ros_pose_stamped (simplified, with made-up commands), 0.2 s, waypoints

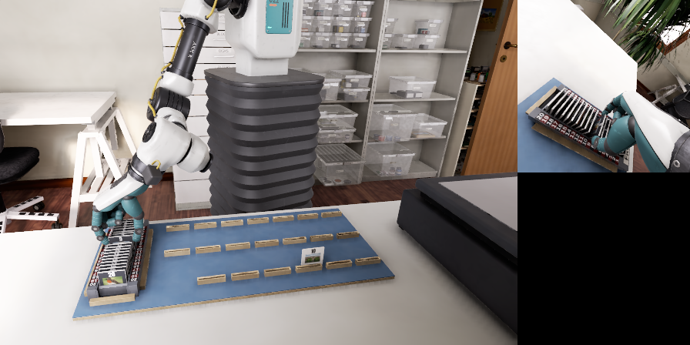R 354 -514 60, 0 0 -100, -26 -97 0, 27, tips 15 17 125, 15 75 126, 6 44 68, -10 41 61, -22 40 55. Base. Camera 999 -535 460, -82 42 -39, 45 89 2
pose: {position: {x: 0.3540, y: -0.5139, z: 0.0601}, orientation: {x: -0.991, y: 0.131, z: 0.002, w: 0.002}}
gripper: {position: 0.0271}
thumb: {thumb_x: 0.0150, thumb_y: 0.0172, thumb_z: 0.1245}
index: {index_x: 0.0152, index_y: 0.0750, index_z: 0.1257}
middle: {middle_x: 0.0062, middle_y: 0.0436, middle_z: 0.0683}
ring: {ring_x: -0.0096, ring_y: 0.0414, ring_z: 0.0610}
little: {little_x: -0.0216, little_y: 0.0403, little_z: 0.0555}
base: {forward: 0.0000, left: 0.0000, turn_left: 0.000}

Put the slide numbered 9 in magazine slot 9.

pose: {position: {x: 0.3539, y: -0.5137, z: 0.0551}, orientation: {x: -0.991, y: 0.131, z: -0.002, w: 0.001}}
gripper: {position: 0.0127}
thumb: {thumb_x: 0.0156, thumb_y: 0.0213, thumb_z: 0.1235}
index: {index_x: 0.0160, index_y: 0.0698, index_z: 0.1246}
middle: {middle_x: 0.0061, middle_y: 0.0436, middle_z: 0.0685}
ring: {ring_x: -0.0097, ring_y: 0.0416, ring_z: 0.0610}
little: {little_x: -0.0209, little_y: 0.0396, little_z: 0.0562}
base: {forward: -0.0001, left: 0.0000, turn_left: 0.000}
